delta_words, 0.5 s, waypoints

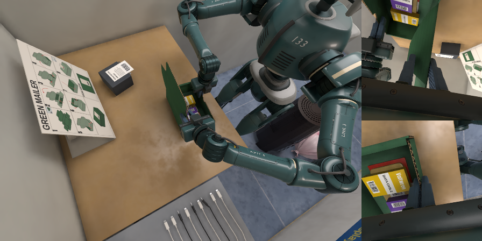R 145 707 458, 0 100 1, 93 0 38, 3. L 63 584 283, -31 57 76, -93 -1 -38, 25. Base. Camera 766, 7 91 41, 100 -7 0

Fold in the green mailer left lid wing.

R right 1 tipaway 0 close 3 L left 9 down 3 near 5 tipaway 9 tipleft 4 close 20
